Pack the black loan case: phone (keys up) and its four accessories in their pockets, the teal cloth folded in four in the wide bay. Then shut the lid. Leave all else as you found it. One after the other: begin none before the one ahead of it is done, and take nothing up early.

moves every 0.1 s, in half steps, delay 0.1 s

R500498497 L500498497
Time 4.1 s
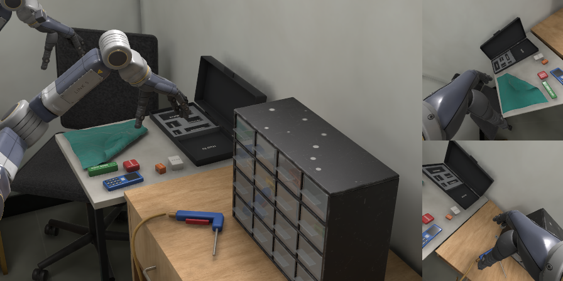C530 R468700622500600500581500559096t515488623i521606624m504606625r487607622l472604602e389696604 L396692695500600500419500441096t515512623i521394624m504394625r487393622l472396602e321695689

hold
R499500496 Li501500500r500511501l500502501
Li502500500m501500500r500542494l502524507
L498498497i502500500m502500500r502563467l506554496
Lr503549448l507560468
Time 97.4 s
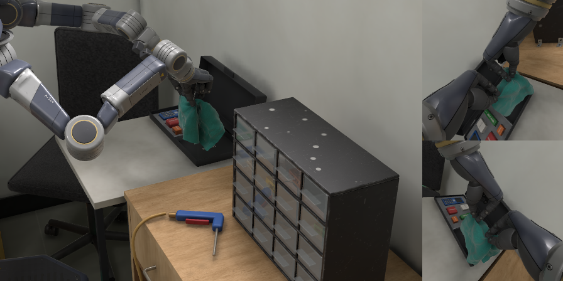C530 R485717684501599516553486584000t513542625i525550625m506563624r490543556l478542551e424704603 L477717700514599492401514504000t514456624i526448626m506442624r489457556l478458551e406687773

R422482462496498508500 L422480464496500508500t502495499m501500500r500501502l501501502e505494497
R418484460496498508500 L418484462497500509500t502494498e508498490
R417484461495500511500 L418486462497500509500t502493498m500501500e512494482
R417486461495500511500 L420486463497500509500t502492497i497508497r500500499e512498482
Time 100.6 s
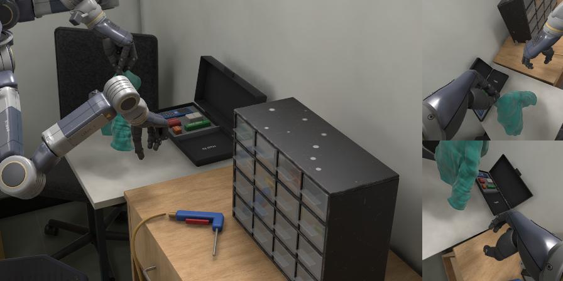C530 R458730636500600500546500589041t515519624i524574625m506574625r490540566l479539559e390719583 L437693681500600500400500504000t512456624i524453624m506442624r490458560l478460555e416663757

hold
R497498502 L498498504
R496496505
hold
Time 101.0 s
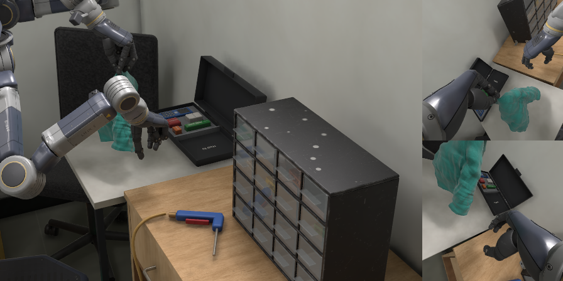C530 R458730636500600500546500589041t515519624i524574625m506574625r490540566l479539559e390719583 L437692681500600500400500504000t512456624i524453624m506442624r490458560l478460555e416663757

L497500502
hold
hold
hold
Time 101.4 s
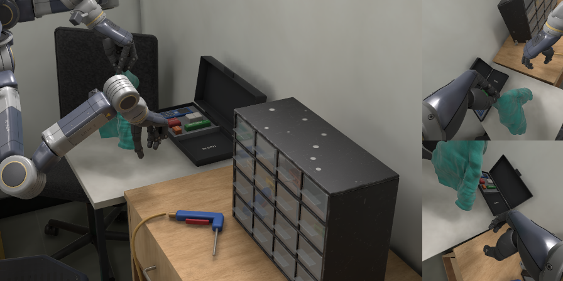C530 R458730636500600500546500589041t515519624i524574625m506574625r490540566l479539559e390719583 L437693681500600500400500504000t512456624i524453624m506442624r490458560l478460555e416663758

hold
hold
hold
hold
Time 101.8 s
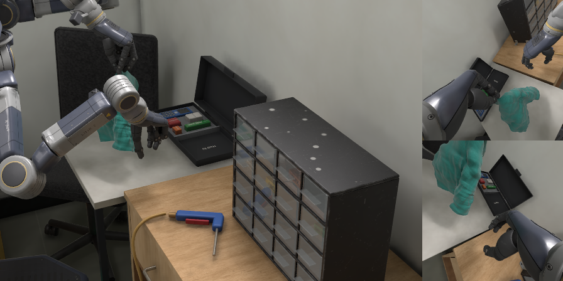C530 R458730636500600500546500589041t515519624i524574625m506574625r490540566l479539559e390719583 L437693681500600500400500504000t512456624i524453624m506442624r490458560l478460555e416663758

hold
hold
hold
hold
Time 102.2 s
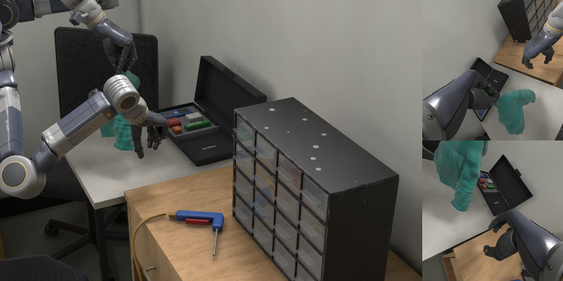C530 R458730636500600500546500589041t515519624i524574625m506574625r490540566l479539559e390719583 L437693681500600500400500504000t512456624i524453624m506442624r490458560l478460555e416663758

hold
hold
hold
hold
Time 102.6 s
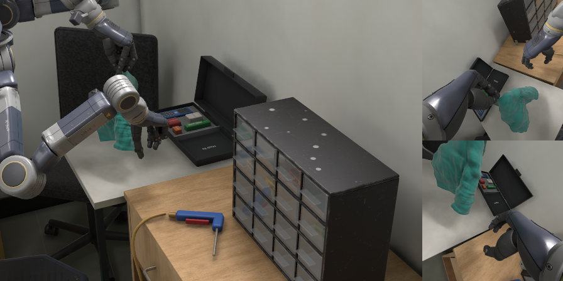C530 R458730636500600500546500589041t515519624i524574625m506574625r490540566l479539559e390719583 L437693681500600500400500504000t512456624i524453624m506442624r490458560l478460555e416663758

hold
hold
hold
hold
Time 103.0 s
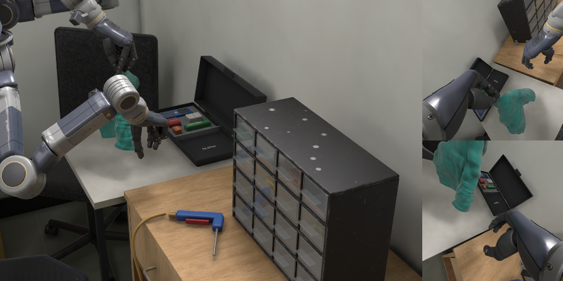C530 R458730636500600500546500589041t515519624i524574625m506574625r490540566l479539559e390719583 L437693681500600500400500504000t512456624i524453624m506442624r490458560l478460555e416663758

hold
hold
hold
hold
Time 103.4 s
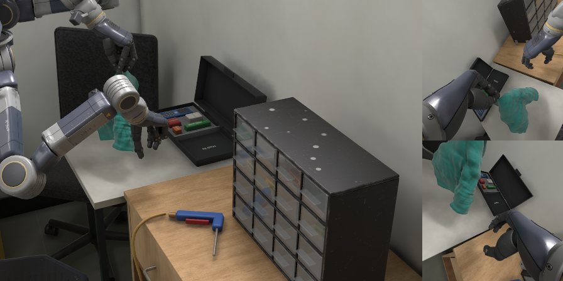C530 R458730636500600500546500589041t515519624i524574625m506574625r490540566l479539559e390719583 L437693681500600500400500504000t512456624i524453624m506442624r490458560l478460555e416663758

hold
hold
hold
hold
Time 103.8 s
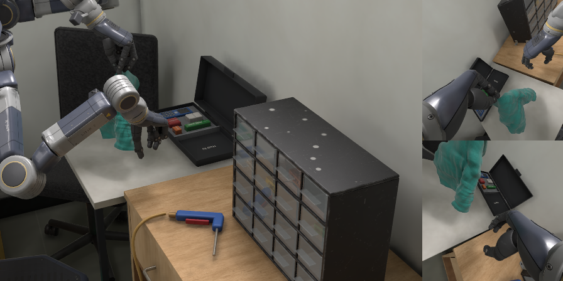C530 R458730636500600500546500589041t515519624i524574625m506574625r490540566l479539559e390719583 L437693681500600500400500504000t512456624i524453624m506442624r490458560l478460555e416663758

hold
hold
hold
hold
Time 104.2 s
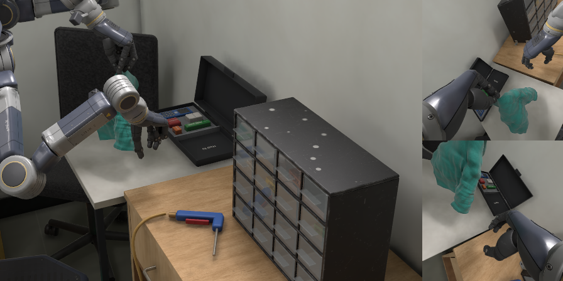C530 R458730636500600500546500589041t515519624i524574625m506574625r490540566l479539559e390719583 L437693681500600500400500504000t512456624i524453624m506442624r490458560l478460555e416663758

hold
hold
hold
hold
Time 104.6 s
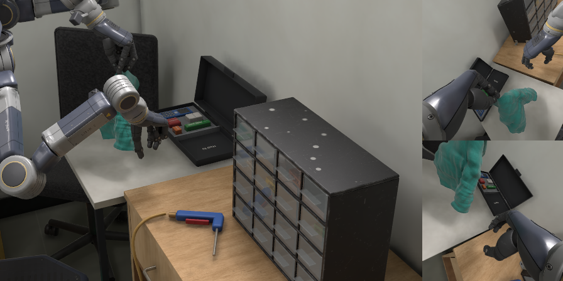C530 R458730636500600500546500589041t515519624i524574625m506574625r490540566l479539559e390719583 L437693681500600500400500504000t512456624i524453624m506442624r490458560l478460555e416663758

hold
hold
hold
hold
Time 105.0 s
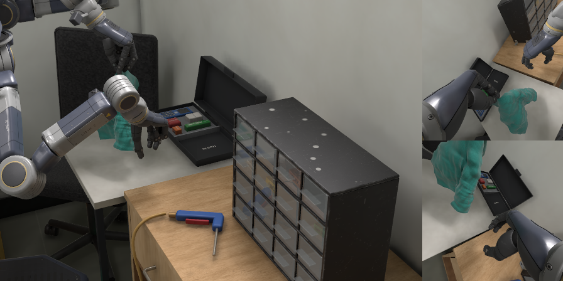C530 R458730636500600500546500589041t515519624i524574625m506574625r490540566l479539559e390719583 L437693681500600500400500504000t512456624i524453624m506442624r490458560l478460555e416663758

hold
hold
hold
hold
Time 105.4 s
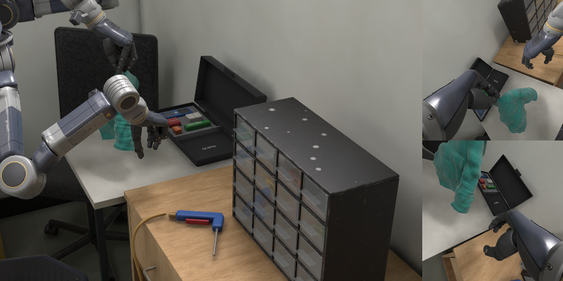C530 R458730636500600500546500589041t515519624i524574625m506574625r490540566l479539559e390719583 L437693681500600500400500504000t512456624i524453624m506442624r490458560l478460555e416663758

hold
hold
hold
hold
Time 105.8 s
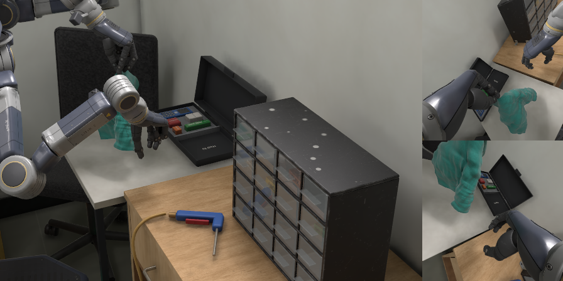C530 R458730636500600500546500589041t515519624i524574625m506574625r490540566l479539559e390719583 L437693681500600500400500504000t512456624i524453624m506442624r490458560l478460555e416663758

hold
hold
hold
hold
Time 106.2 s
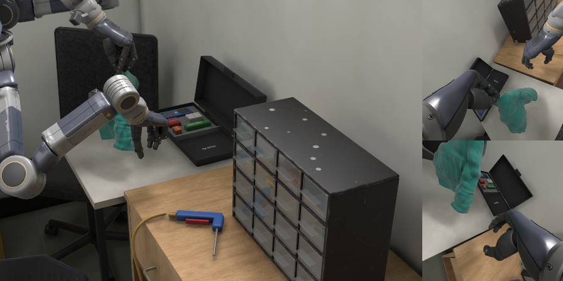C530 R458730636500600500546500589041t515519624i524574625m506574625r490540566l479539559e390719583 L437693681500600500400500504000t512456624i524453624m506442624r490458560l478460555e416663758

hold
L491508501
L486518500e497494507
L480530502e495486513
L477536502e497498509
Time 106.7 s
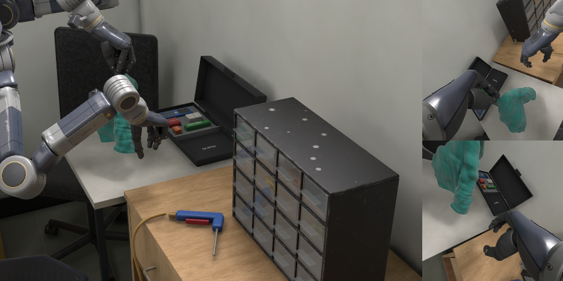C530 R458730636500600500546500589041t515519624i524574625m506574625r490540566l479539559e390719583 L435695681500600500400500504000t512456624i524453624m506442624r490458560l478460555e416663758

L483544504
L495548511
L511546516
R497500502500498500500 L524544520
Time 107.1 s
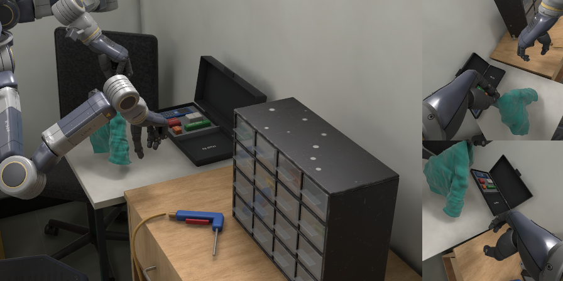C530 R458730636500600500546500589041t515519624i524574625m506574625r490540566l479539559e391719583 L433705683499600500400499504000t512456624i524453624m506442624r490458560l478460555e415665760

R491502504500494500500e501498502 L529542524e488520528
R483508507500490500500 L529542524
R472514512500480500500 L530542523
R464520518500472500500 L530542523e486540522
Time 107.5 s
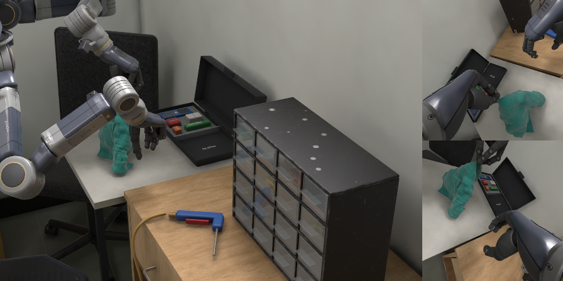C530 R456731637500600500540500591041t515519624i524574625m506574625r490540566l479539559e390719583 L440715687499600500400499504000t512456624i524453624m506442624r490458560l478460555e413670766

R456522521500466500500 L530542523
R454524522500464500500 L530542523
R454524522500466500500 L530540523
R458522520500470500500 L529542521
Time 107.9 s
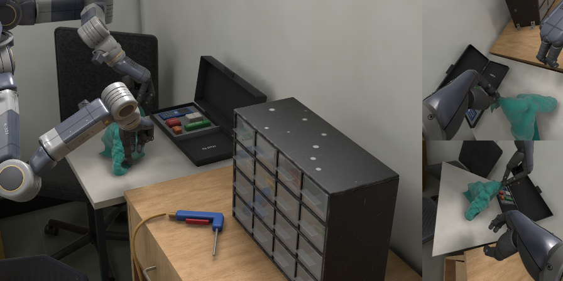C530 R447737642500600500516500599041t515519624i524574625m506574625r490540566l479539559e387722584 L448725692499600500400499504000t512456624i524453624m506442624r490458560l478460555e410678770

R469514515500476500500 L528542522
R480510509500484500500 L526538521e489512512
R489504505 L521530517
R496500501 L514520510
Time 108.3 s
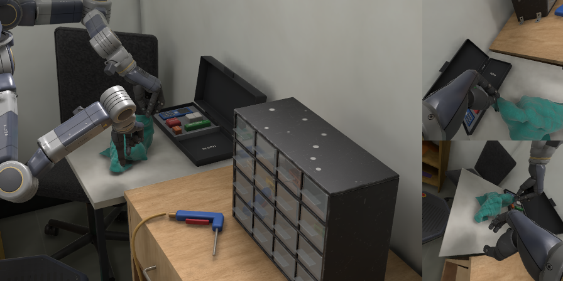C530 R441740644500600500500500600041t515519624i524574625m506574625r490540566l479539559e385724586 L454733696499600500400499504000t512456624i524453624m506442624r490458560l478460555e407682773

L506510505
hold
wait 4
R498500501 L497496500
hold
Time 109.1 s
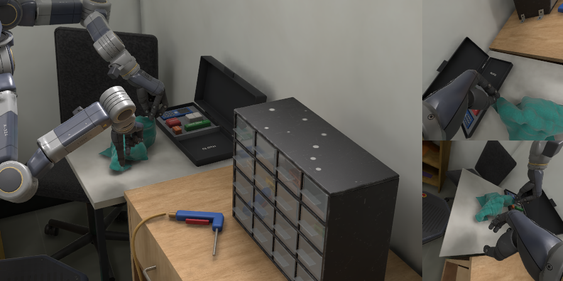C530 R441740644500600500501500600041t515519624i524574625m506574625r490540566l479539559e385724586 L456736697500600500400500504000t512456624i524453624m506442624r490458560l478460555e406683774

hold
hold
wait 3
R489500512500496500500t500509500i500491500m500491500 L498500501502506499500
R478504528500492500500t500512500i500488500m500488500e502500503 L498500501502512499500
